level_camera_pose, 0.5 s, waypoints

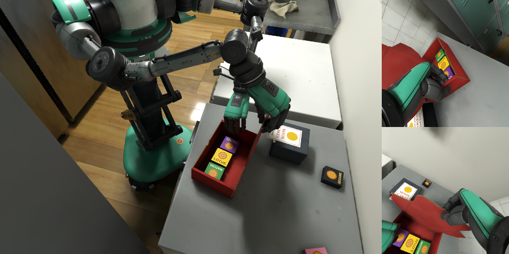R 196 448 368, 3 100 -1, 89 -3 -46, 0, tips 14 39 124, 19 51 124, 3 51 126, -13 51 122, -28 51 109. L 159 654 505, 18 98 -9, 48 -1 88, 5, tips 15 -37 124, 21 -57 125, 4 -58 125, -13 -57 122, -28 -56 109. Base. Camera 720, 0 79 61, 100 0 0
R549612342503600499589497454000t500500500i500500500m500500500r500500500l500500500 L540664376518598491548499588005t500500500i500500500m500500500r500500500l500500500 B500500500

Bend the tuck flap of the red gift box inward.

R547612339506600495575492435000t506535482i502486493m502490495r501495498l501498499 L545663374515598487565500576000t502482493i499509497m501504499r501503499
